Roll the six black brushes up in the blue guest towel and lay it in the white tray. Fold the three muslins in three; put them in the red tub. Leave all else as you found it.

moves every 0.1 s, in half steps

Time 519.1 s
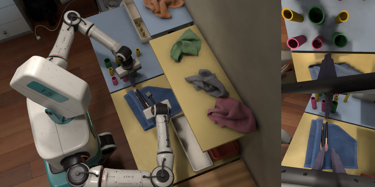C562 R480859421483587547591495541022e490793314 L453876464507599488586500551000e386782506

L508512488
L510500485
L510498485
L510500485
L510500482
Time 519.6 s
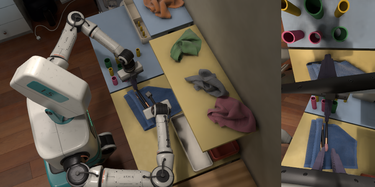C562 R480859421483587547591495541022e490793314 L455876460507599488586500551000e390783505

L510500482
L510498485
L510500485
L507500485
L505500491
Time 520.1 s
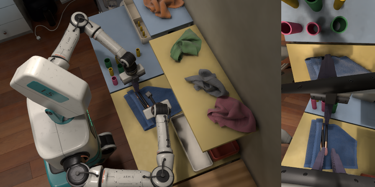C562 R480859421483587547591495541022e490793314 L458876456507599488586500551000e395783503

hold
hold
hold
R483508501499496502478 L497480500
R469516503499494504500 L493460499
R462520504499494504500 L492458488500502500500e496478499
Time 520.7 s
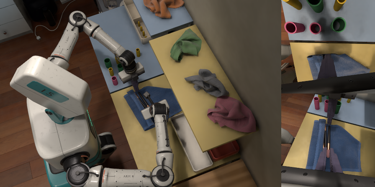C562 R476861421480586546590497544001e490794315 L457871455508599488586500551000e393781504

R463520503499494504500 L491470474500504500500
R463520503497494503500 L494484461
R466518503497494503500 L498492453500504500500
R479512500 L500496450
Re500498503 L500498453
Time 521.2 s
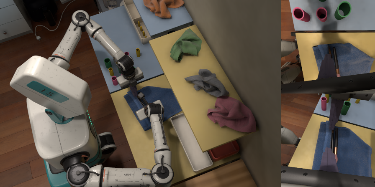C562 R468866422476587544588500548000e490797318 L456867443507599488588499548000e399778501

R500500500 L499500470
hold
hold
L500500500
R500502500
R500508500 L500506500
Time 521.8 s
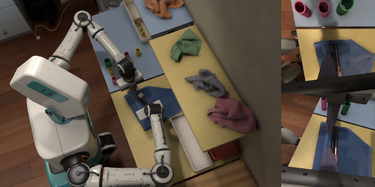C562 R468866422476587544588500548000e490797318 L456867441507599488588500548000e401778500

R498516499 L498514499
R497518497 L498518499
R497518497 L498518499500502500500
R498518499 L497518500
R498518499 L497516500
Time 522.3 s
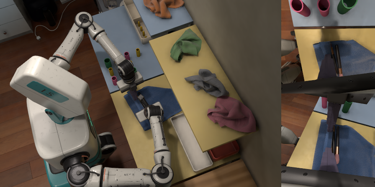C562 R467870421476587544588500548000e490799318 L456872441507599488588500547000e402780500

R497514500 L498510499
L500506500
hold
hold
hold
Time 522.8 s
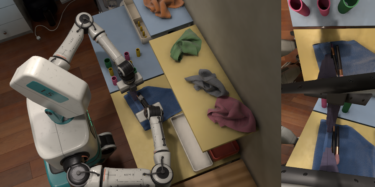C562 R467871422476586545588500548000e489800318 L455873441507599488588499547000e402781500

hold
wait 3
R497508497
R495508496 L497502500
R490508494 L491502495
R485508490 L487502494
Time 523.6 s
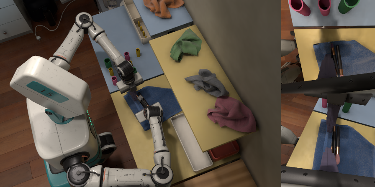C562 R466871421476586545588500548000e489800318 L455873440507599488588499547000e402781500

R483510489 L484502491
R484510491 L484504491
R485508490 L482504493e497494500
R485508490e501494496 L482504493
R485508490 L484502491
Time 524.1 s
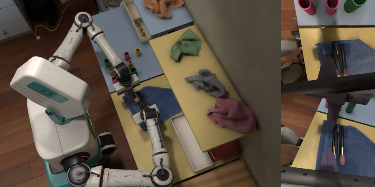C562 R462871419476586545588500548000e490799316 L451873438508599488588499547000e401780501

R485508490 L484502491
R485506490 L484504491
R487506491 L487504494
L493502496
hold
